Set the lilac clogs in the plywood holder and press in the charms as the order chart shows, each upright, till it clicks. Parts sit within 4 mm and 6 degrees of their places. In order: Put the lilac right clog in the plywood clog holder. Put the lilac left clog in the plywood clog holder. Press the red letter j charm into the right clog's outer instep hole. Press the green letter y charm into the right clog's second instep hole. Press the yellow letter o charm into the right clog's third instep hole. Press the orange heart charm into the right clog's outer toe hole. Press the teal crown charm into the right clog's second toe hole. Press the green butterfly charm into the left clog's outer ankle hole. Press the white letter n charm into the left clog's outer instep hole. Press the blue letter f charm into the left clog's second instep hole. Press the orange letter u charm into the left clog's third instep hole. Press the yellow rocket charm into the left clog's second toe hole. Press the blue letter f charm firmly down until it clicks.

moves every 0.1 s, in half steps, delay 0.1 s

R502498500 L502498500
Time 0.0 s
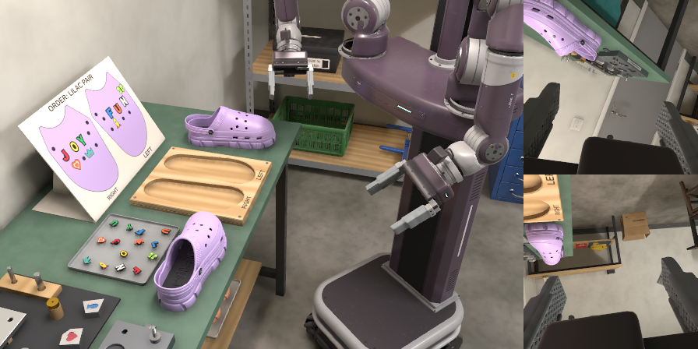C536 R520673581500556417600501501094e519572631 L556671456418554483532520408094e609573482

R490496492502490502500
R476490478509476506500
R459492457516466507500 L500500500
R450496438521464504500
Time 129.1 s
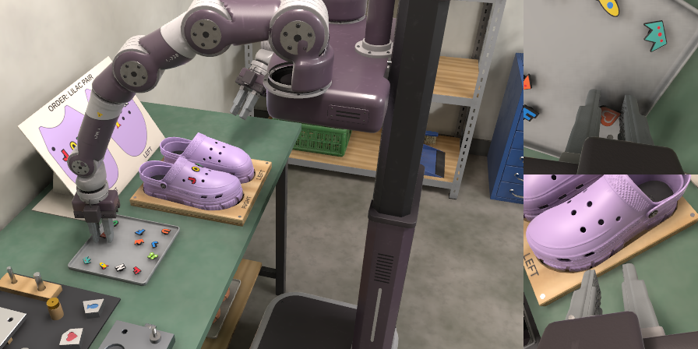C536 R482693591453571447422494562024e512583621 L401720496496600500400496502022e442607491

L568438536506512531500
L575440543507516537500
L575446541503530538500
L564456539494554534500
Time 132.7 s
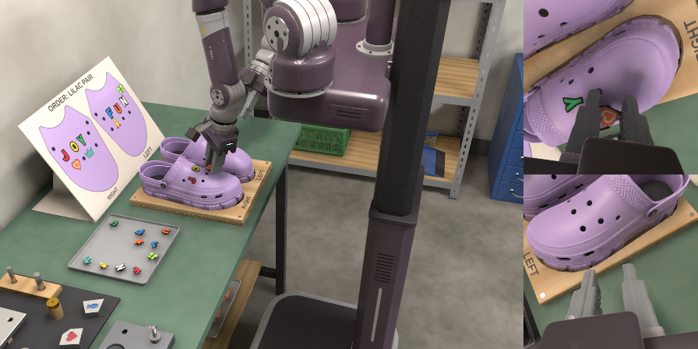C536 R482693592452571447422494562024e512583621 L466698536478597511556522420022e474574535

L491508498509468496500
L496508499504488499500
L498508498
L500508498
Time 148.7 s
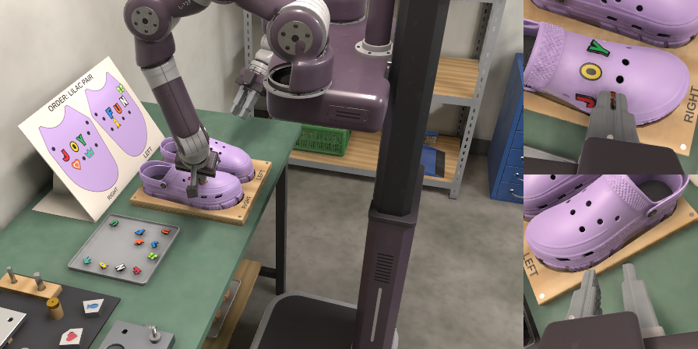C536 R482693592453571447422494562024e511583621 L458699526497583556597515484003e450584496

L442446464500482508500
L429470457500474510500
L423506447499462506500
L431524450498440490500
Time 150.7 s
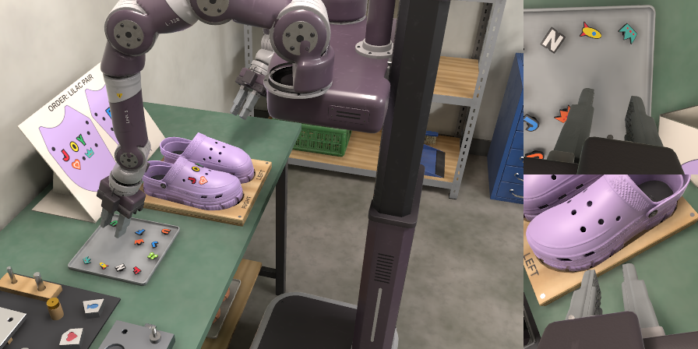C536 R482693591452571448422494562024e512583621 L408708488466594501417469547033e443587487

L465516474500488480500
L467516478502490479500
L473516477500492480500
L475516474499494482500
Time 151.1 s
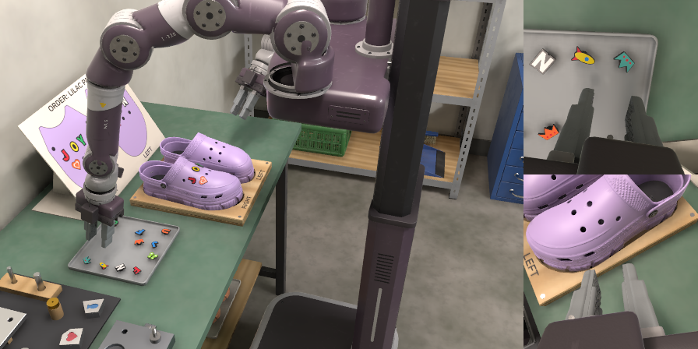C536 R482693591452571448422494562024e512583621 L400713483483598500409484539033e440594483

L475516476499494482500
L474518479499494482500
L474518479500496480500
L483514483501498484500
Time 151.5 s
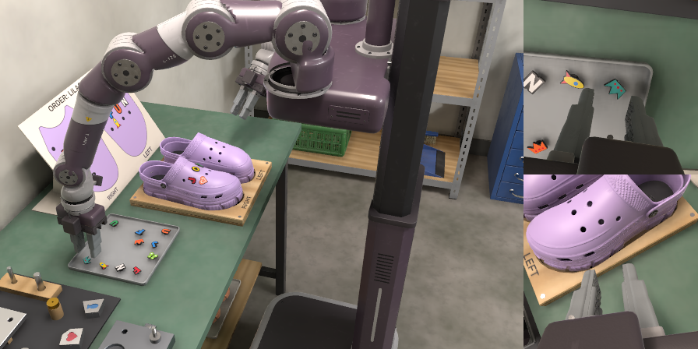C536 R482693591452571448422494562024e512583621 L394717478497600499407497535033e440606480

hold
hold
hold
hold
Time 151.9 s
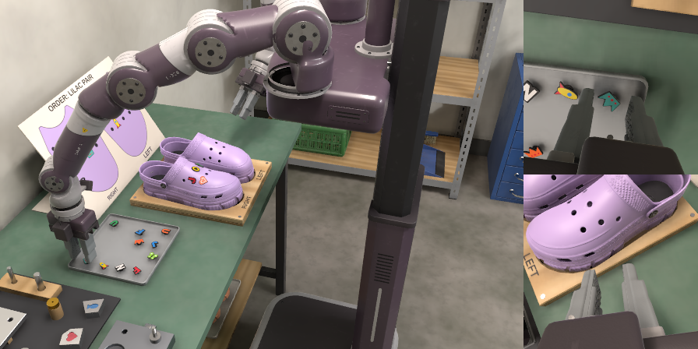C536 R482693591452571448422494562024e512583621 L393717477501600500406501535033e440610479

hold
L502498502
hold
L502496502
hold
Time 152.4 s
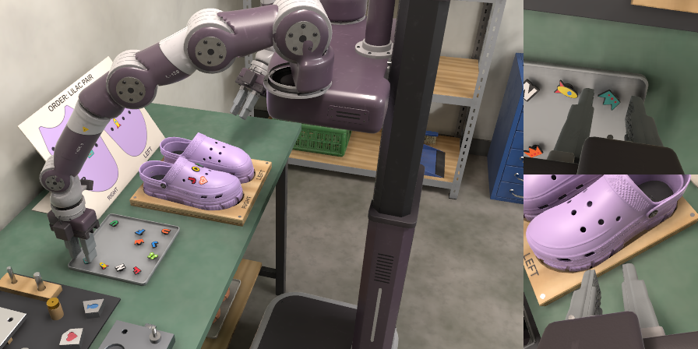C536 R482693591452571448422494562024e512583621 L393717477500600500406500535033e440609480

hold
L504512497
L504522497500498500500
L504524497
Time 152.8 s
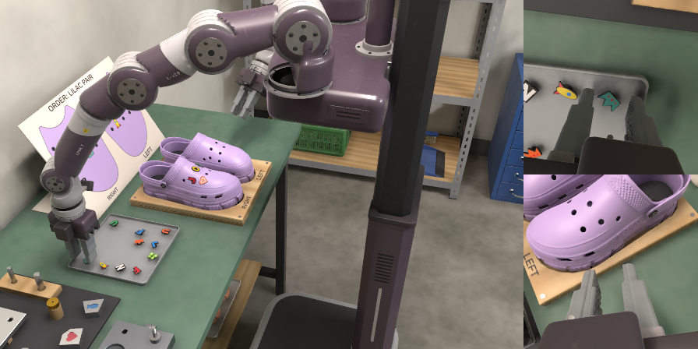C536 R482693591452571448422494562024e512583621 L394719477501600500406501535033e441610480

L500518498
L502512500
L502506500
hold
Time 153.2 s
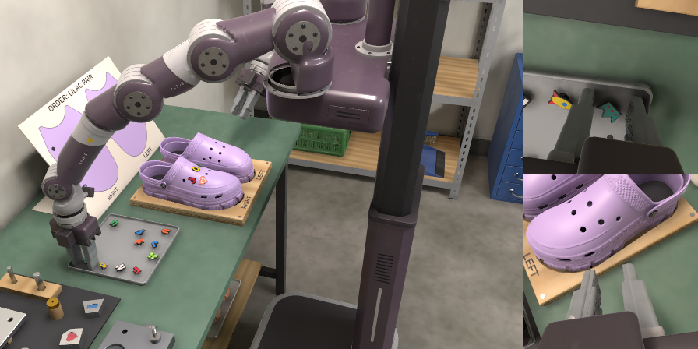C536 R482693591452571448422494562024e512583621 L393723477501600500406501534033e442616480

L502500500
hold
hold
L502498500500500500467
hold
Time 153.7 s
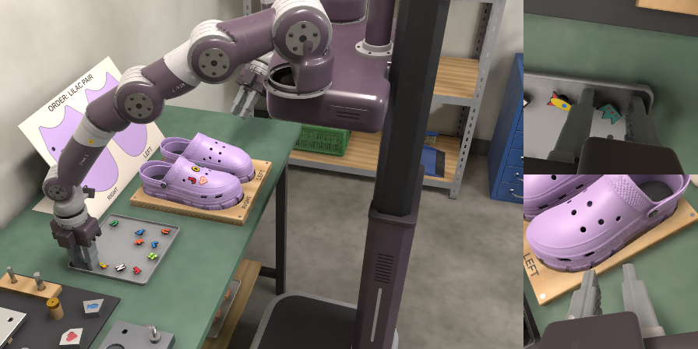C536 R482693591452571448422494562024e512583621 L393723477500600500406500534031e443617480

hold
hold
L504494501500500502500
L514480510500502508500
L528464521501506514500
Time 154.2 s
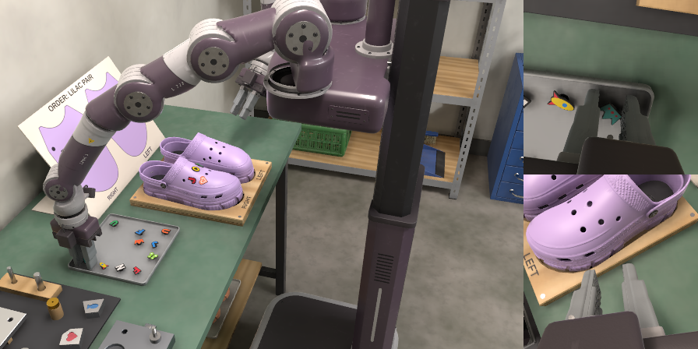C536 R482693591452571448422494562024e512583621 L394723477499600500406499534024e443617480

L546450536501510524500
L562444547500512535500
L571446552500520541500
L573452551497532539500
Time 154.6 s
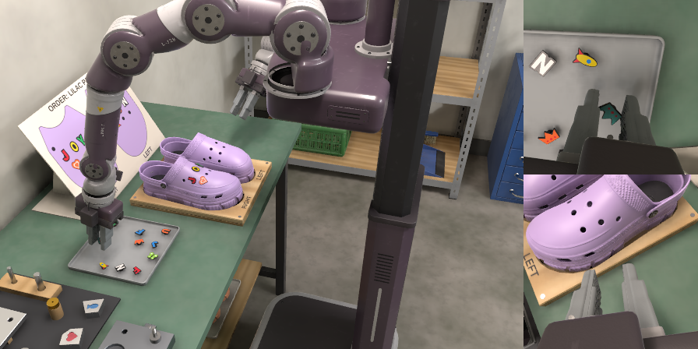C536 R482693591452571447422494562024e512583621 L403713486478598500411480542024e440595484

L562462547486558525500
L548472538475582509500
L540478531467596500500
L540480531467600496500
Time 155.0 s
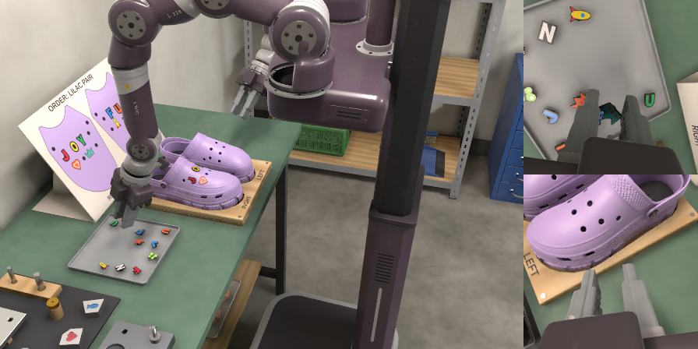C536 R482693591452571447422494562024e512583621 L416705496465594502451479585024e444583493

L540478531466598494500
L542476531466598494500
L543476533469600496500
L543476533471600497500
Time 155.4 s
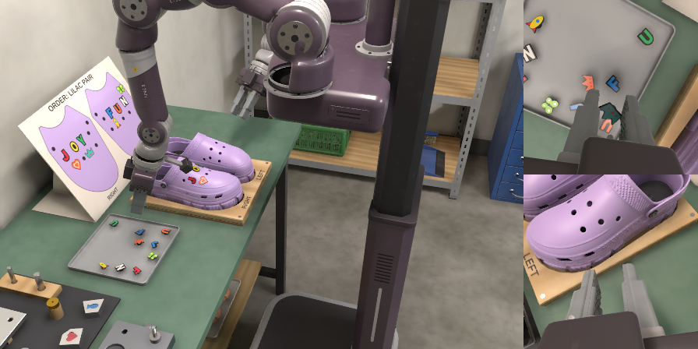C536 R482693591452571447422494562024e512583621 L424701502469595502510501599024e446578498

L545474532471602497500
L545474532473600499500
L547474534473600499500
L549474535473602499500
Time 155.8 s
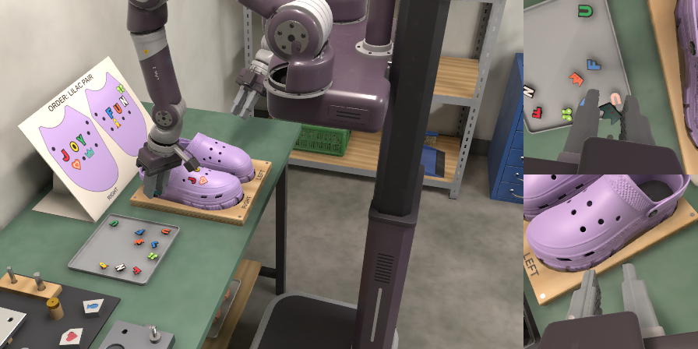C536 R482693591452571447422494562024e512583621 L433696509472596503574519565024e449572506

L550474537476602501500
L552476539478602500500
L557482542478602502500
L562488545478602502500
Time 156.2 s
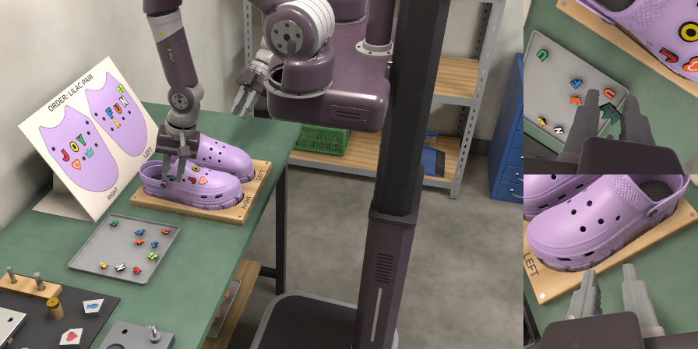C536 R482693591452571447422494562024e512583621 L444691518475597504597525494024e454567515

L566502547480602504500
L566514549482600503500
L565530545485590505500
L558538538489574504500
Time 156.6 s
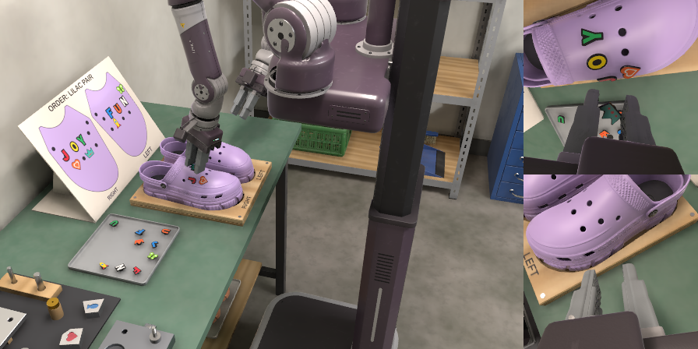C536 R482693592452571447422494562024e512583621 L457692528476597507567522429024e463567528

L549530533494554501500
L538516529500534500500
L521504516502516500500
L509500504
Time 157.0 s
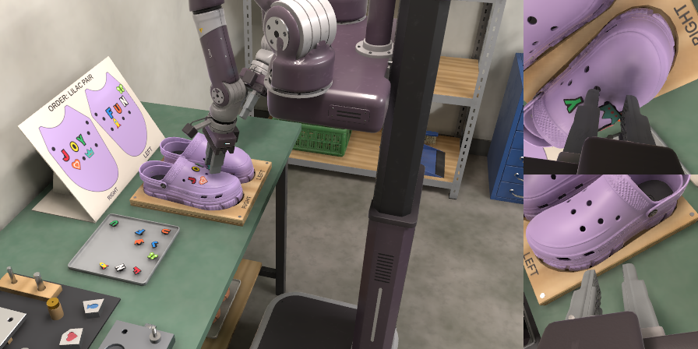C536 R482693592452571447422494562024e511583621 L467697536477597511538519409024e471574538

hold
hold
L499500496500500500500
hold
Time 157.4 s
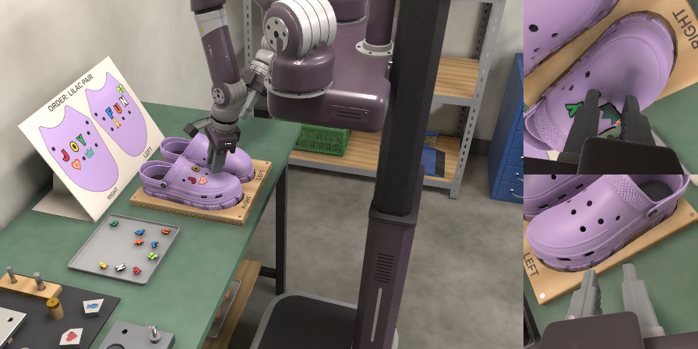C536 R482693592452571447422494562024e511583621 L467697536478597511537519409024e472574539

L495502497
L483510495500498500500
L478514494502496500500
L485512497
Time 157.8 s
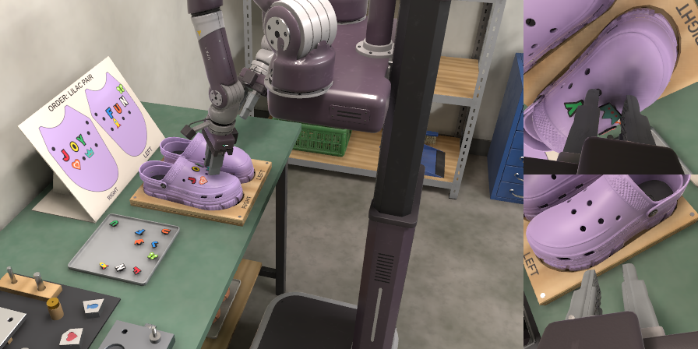C536 R482693592452571447422494562024e512583621 L465699535478597511538519409024e470575538

L496510499
L500508500
L502506498
hold
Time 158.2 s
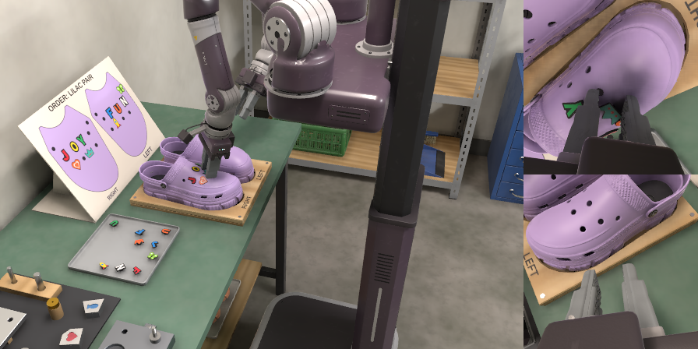C536 R482693592452571447422494562024e512583621 L463701535477597512539520410024e469578537

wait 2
L500502498
L502500498500500500510
L502500498500500500507
hold
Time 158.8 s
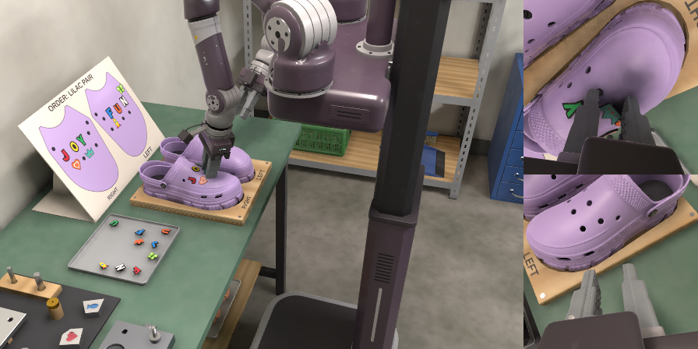C536 R482693592452571447422494562024e511583621 L463701535477597511539520410024e469578537

hold
hold
hold
L500498498
L502490498
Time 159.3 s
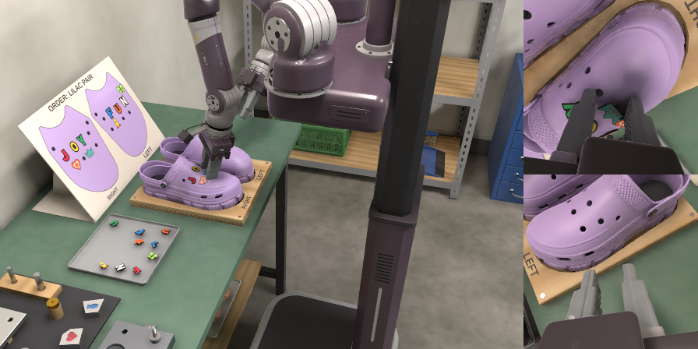C536 R482693592452571447422494562024e512583621 L463701535477597512539520410031e469578537

L504482497502494500500
L503484495507466497500
L501492496515434493500
L497496496519418490500
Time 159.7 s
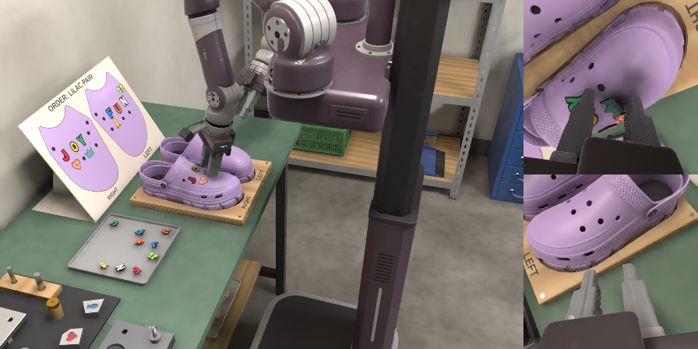C536 R482693592452571447422494562024e512583621 L464698535477597511553522418031e469575537

L497496494519414490500
L497496494519412490500
L499498496519418490500
L500498498513448493500
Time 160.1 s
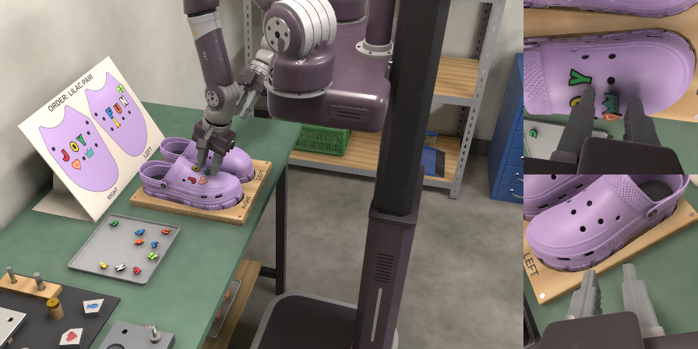C536 R482693592452571447422494562024e512583621 L463698535477597511591525468031e469574535

hold
hold
hold
L502498498500500500500
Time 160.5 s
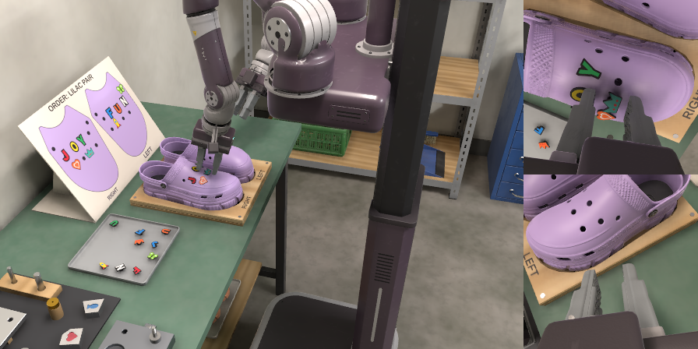C536 R482693592452571447422494562024e512583621 L463698535477597512596524483031e469574535

L501498496500500500476
L503498495498502498500
L503500493
L501502496500502498500
hold
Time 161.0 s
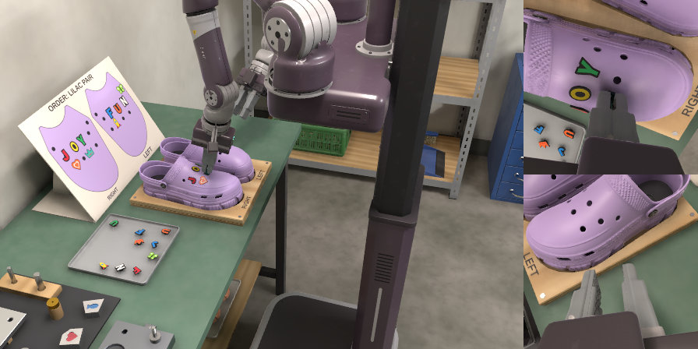C536 R482693592452571447422494562024e512583621 L463698534478597511596523482003e469574535

L500502498
L500504498
L500506498
L500504498
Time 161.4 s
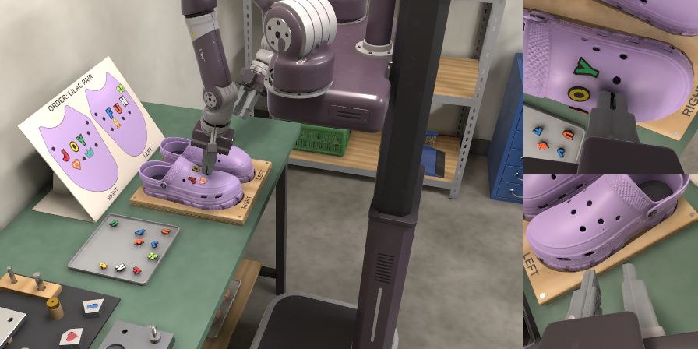C536 R482693592452571447422494562024e512583621 L463699534479597511596523482003e468575535

L502502498
hold
hold
L499502496511502502500
L499502496521504504500e472520473
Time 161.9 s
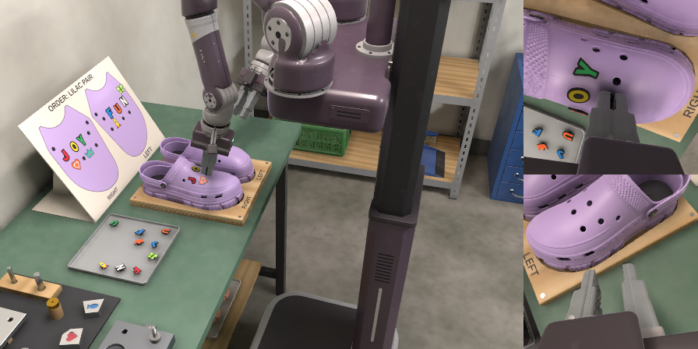C536 R482693592452571447422494562024e512583621 L463699534479597511596523482003e468575535

L499502496527504503500
L501502496529504503500
L504502497525504503500
L504504499521504502500
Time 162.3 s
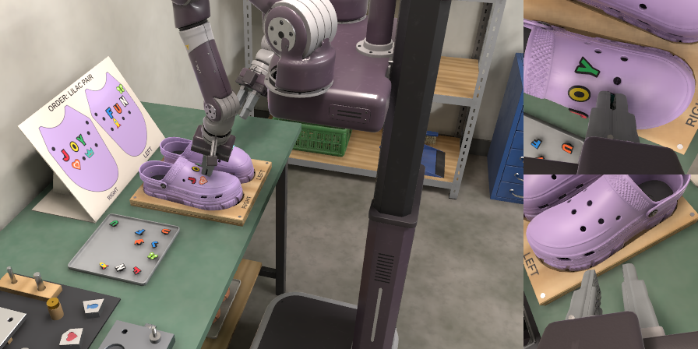C536 R482693592452570447422494562024e511583621 L462699534477593528594529484003e462579528

L506504501508504500500
L509504504498502500500
L510504508490500500500
L509504513488500500500
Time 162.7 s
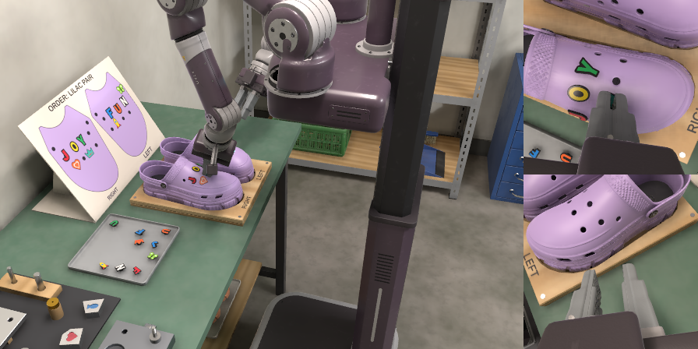C536 R482693591452571448422494562024e511583621 L463699533476590535594531484003e461582525

L503506514486502501500
L499506514486502501500
L498506513490502500500
hold
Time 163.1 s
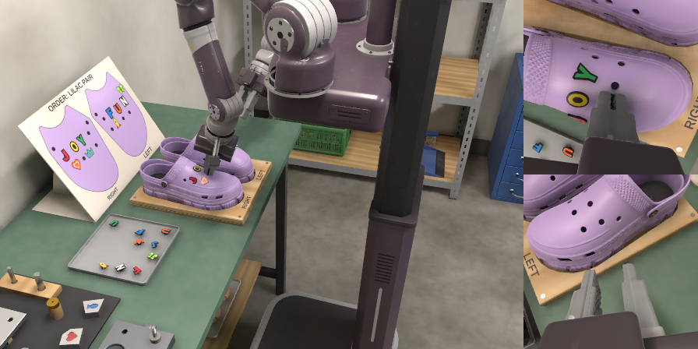C536 R482693591452571448422494562024e511583621 L464699535475594525593530480003e466579533

hold
hold
L499504504508500500500
L499502504513500504500
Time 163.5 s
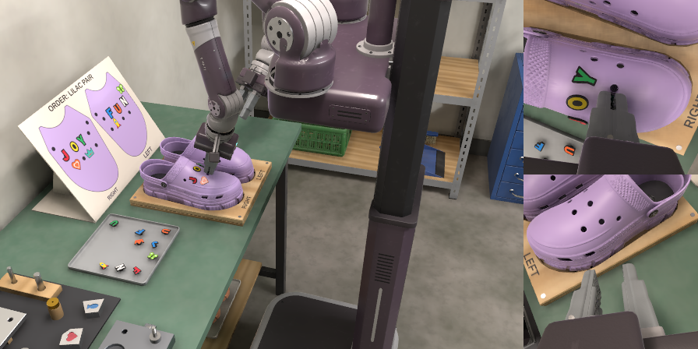C536 R482693591452571448422494562024e511583621 L464699536475594525593530480003e466579532

L500504508507502503500
L500504512494502501500
L499506516484502501500
L499506518478500502500
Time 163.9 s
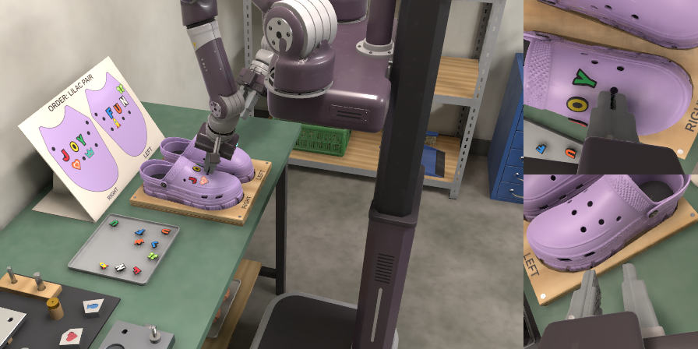C536 R482693591452571448422494562024e511583621 L464699536474594524593531479003e467579533

L497508519476500504500
L499508516476500504500
L498508513486500503500
hold
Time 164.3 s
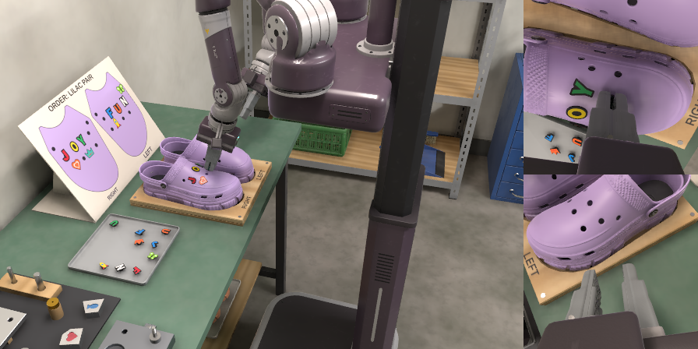C536 R482693592452571447422494562024e511583621 L464699540472596508592529475003e474576541

hold
hold
L499506494504508497500
L497510493505516495500
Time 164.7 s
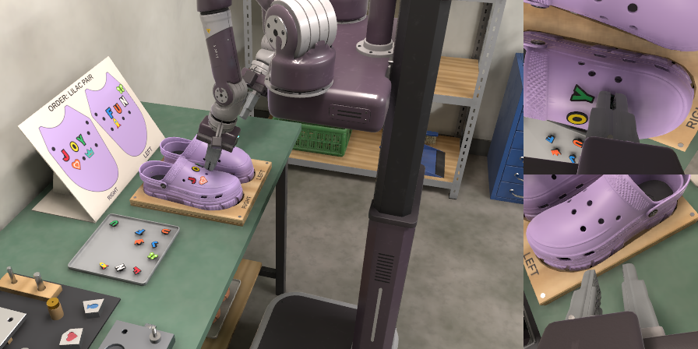C536 R482693592452571447422494562024e511583621 L464700540472596508592529474003e475577542

L492514491510514498500
L492516491513508502500
L493516493511502502500
L493516495504500499500
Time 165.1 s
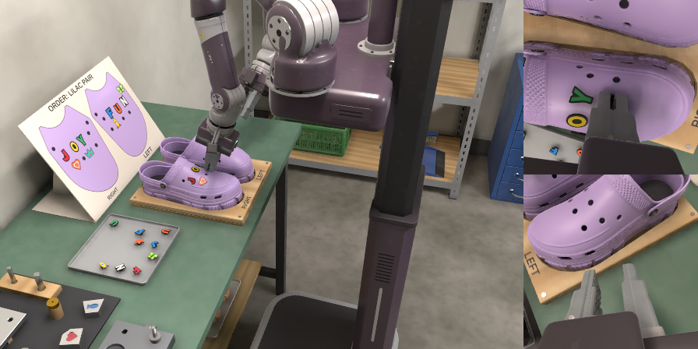C536 R483693591452570447422494562024e511583621 L464700539473595518590531469003e471578538

hold
hold
L493516493494498489500
L491518494490498478500
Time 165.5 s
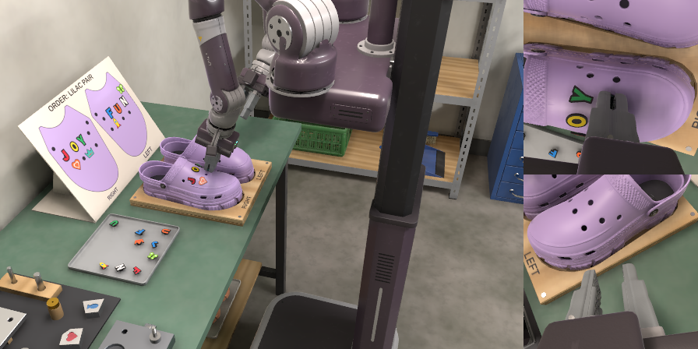C536 R482693592452570447422494562024e511583621 L464700539477596518591528469003e469578537

L493518493489496474500
L493518493492496477500
L493518493497498496500
L493518493504500520500
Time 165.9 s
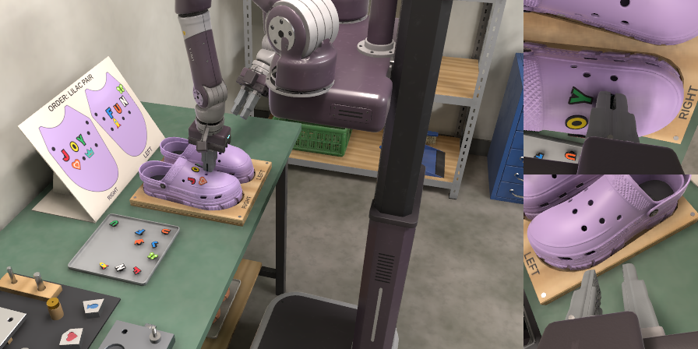C536 R482693592452570447422494562024e511583621 L463700539490599513594514469003e465575534

L493518493508502531500
L493518493508504531500
L493516495504502520500
hold
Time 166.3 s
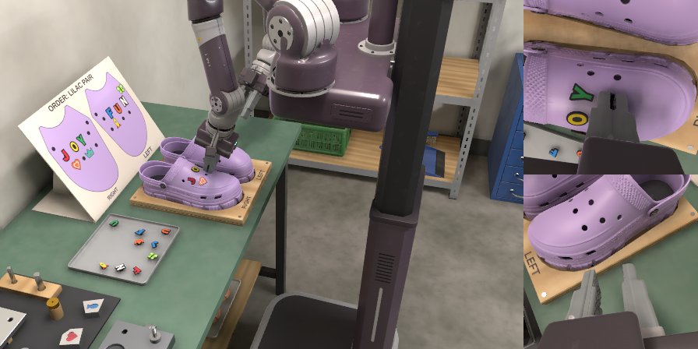C536 R483693592452570447422494562024e511583621 L463700538472594520589533468004e470579536

hold
hold
L491518496495498487500
L491520494489496476500
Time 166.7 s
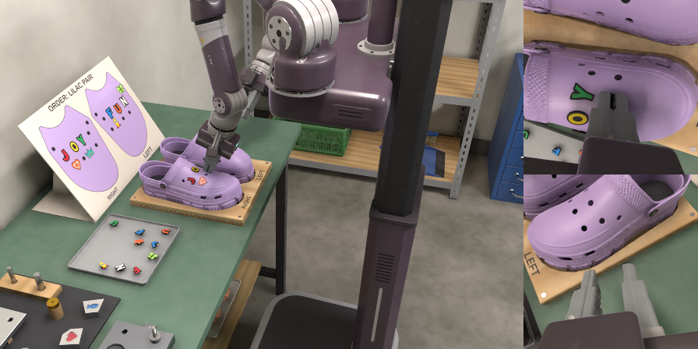C536 R482693591452570447422494562024e511583621 L463700538472594519589533469004e471579537

L491520494485494472500
L491520494483494477500
L493520495487496498500
L493520495492500520500
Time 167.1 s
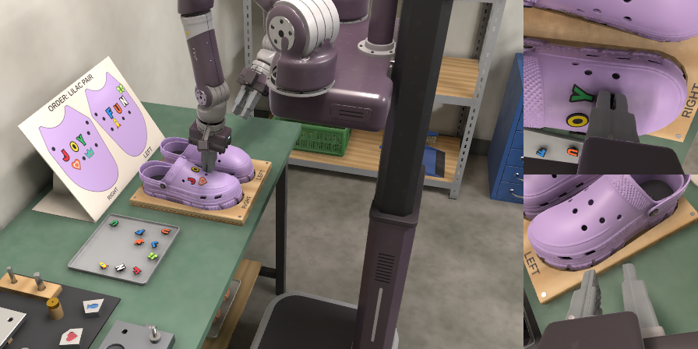C536 R482693592452570447422494562024e511583621 L463700538487599509594515469003e467575535

L491520496491500526500
L491520498488498523500
L491518496484496511500
L491518498484496501500
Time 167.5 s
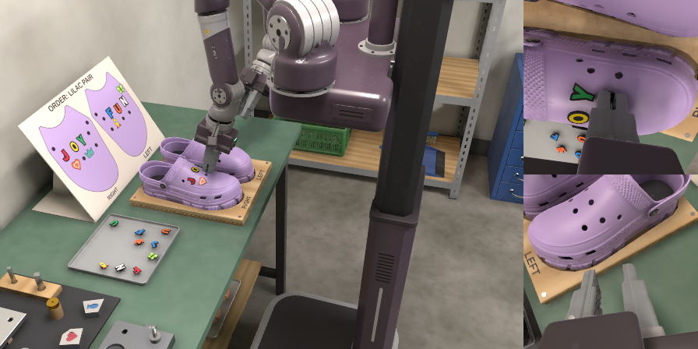C536 R483693592452570447422494562024e511583621 L463701538472596502591527468003e473577541

L491516498485496497500
L493516497487496496500
L494516499486496501500
L494516499486496503500
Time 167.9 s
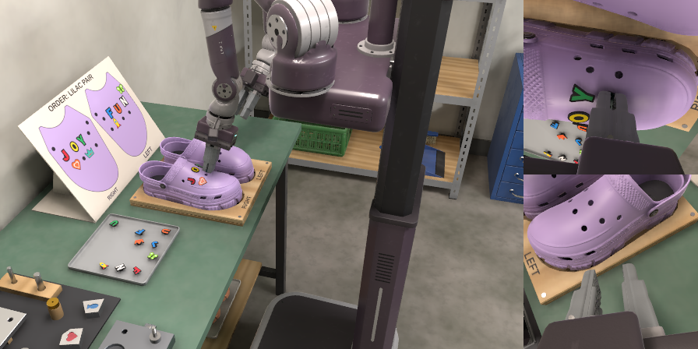C536 R482693591452570448422494562024e511583621 L463701538474596489593522469003e476577546

L494516499487496505500
L494514499487498507500
L494514499493500503500
hold
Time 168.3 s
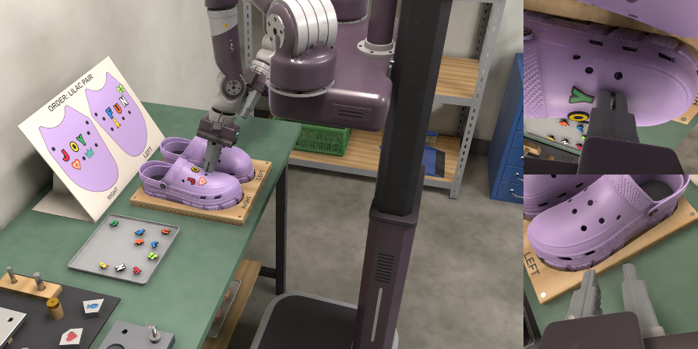C536 R482693592452570447422494562024e511583621 L464701539471593478593521469003e479579552

hold
L498502498
L504488497498502502500
L500472488492508510500
